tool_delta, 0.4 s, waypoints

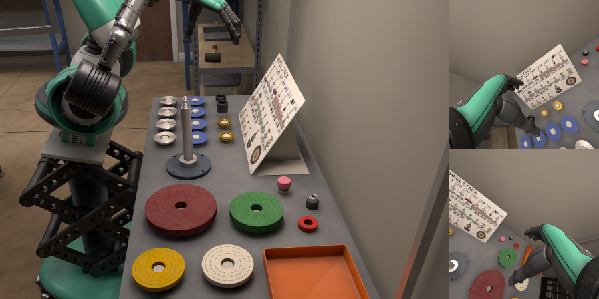R -33 308 1000, 0 100 0, 100 0 8, 96, tips 15 -12 123, 21 106 124, 4 106 125, -13 107 122, -28 104 102. L -51 358 1328, 0 100 0, -100 0 -8, 96, tips 15 12 123, 21 -106 124, 4 -106 125, -13 -107 122, -28 -104 102. Base. Camera 1574, 0 53 85, 100 0 0

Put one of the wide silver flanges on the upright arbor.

R497497500500500500500 L503502499500500500500 B472452514
